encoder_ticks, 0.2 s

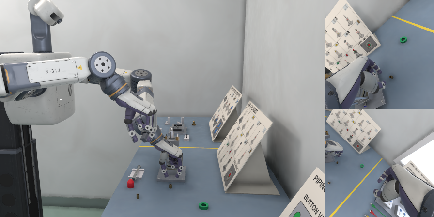R joints 129 83 -122 117 82 -61 26, 500 -370 273, 0 0 -100, 98 17 0, 12, tips 15 28 124, 16 66 126, 7 44 74, -10 40 66, -22 39 60. L joints 83 0 -111 81 46 -69 98, 566 -102 47, 0 0 -100, -100 -1 0, 14, tips 15 -27 124, 15 -67 126, 6 -44 74, -10 -40 66, -22 -39 59. Torso joints 710. Base. Camera 629 -1146 517, -9 98 -20, 100 9 -1
3520,2990,663,3377,2982,1356,2348,12,15,28,124,16,66,126,7,44,74,-10,40,66,-22,39,60,2990,2045,786,2967,2572,1264,3168,14,15,-27,124,15,-67,126,6,-44,74,-10,-40,66,-22,-39,59,710,0,0,2048

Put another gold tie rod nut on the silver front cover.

3520,2991,663,3376,2982,1356,2347,12,15,28,124,15,66,126,6,43,73,-10,40,66,-21,39,60,2985,2017,799,2942,2582,1221,3200,14,15,-27,124,15,-67,126,6,-44,74,-10,-40,66,-21,-39,59,710,0,0,2048
